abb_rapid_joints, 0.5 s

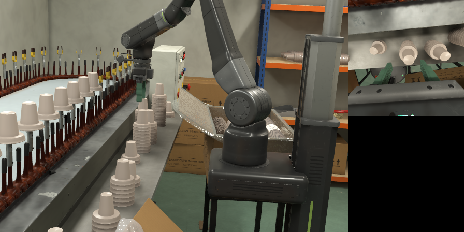R joints 31 35 82 0 63 -31, 459 -311 107, 0 1 -100, 0 -100 -1, 66. Torso joints 436. Base. Camera 156 1491 454, 9 -97 -22, -99 -10 5
MoveAbsJ [30.7,35.1,82.5,0.3,62.8,-30.8], vmax, fine, tool0;
g_MoveTo 66.4;
Set_torso [435.5];
Set_base [0.0,0.0,0.0];

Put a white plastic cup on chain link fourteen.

MoveAbsJ [31.7,36.5,84.0,0.1,59.7,-31.8], vmax, fine, tool0;
